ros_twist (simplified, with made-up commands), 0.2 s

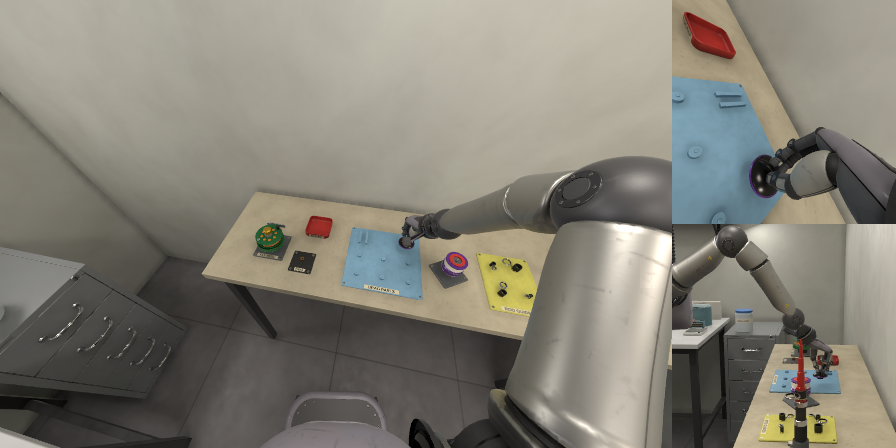R 559 -216 65, 0 0 -100, 99 17 0, 3, tips 12 30 104, 20 46 105, 5 46 105, -8 35 49. Base. Camera 129 0 621, 66 1 -75, 2 -100 0

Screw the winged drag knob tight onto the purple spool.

twist: {linear: {x: -0.047, y: -0.062, z: 0.067}, angular: {x: 0.00, y: -0.01, z: 0.66}}
gripper: {position: 0.000}
thumb: {thumb_x: 0.000, thumb_y: 0.000, thumb_z: 0.000}
index: {index_x: 0.000, index_y: 0.000, index_z: 0.000}
middle: {middle_x: 0.000, middle_y: 0.000, middle_z: 0.000}
ring: {ring_x: 0.000, ring_y: 0.000, ring_z: 0.000}
cmd_vel: {linear: {x: 0.000, y: 0.000}, angular: {z: 0.00}}
